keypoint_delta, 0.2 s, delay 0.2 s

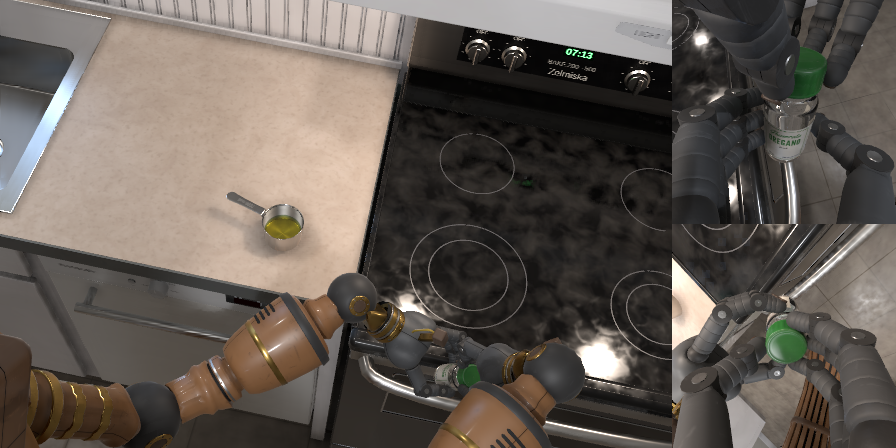R 288 1139 455, -22 91 34, 55 40 -73, 32, tips 0 -23 144, 23 12 146, 0 26 146, -23 10 146. L 272 1191 479, 76 59 -26, -45 20 -87, 36, tips 0 31 145, 23 -21 146, 0 -23 146, -23 -22 146. Camera 1306, 6 84 54, 100 -7 0

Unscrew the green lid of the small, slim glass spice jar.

R500499499493511465507488537t500528487i500484493m500482494r500488494 L500499500506497512493503486t500469488i500517494m500519494r500516495
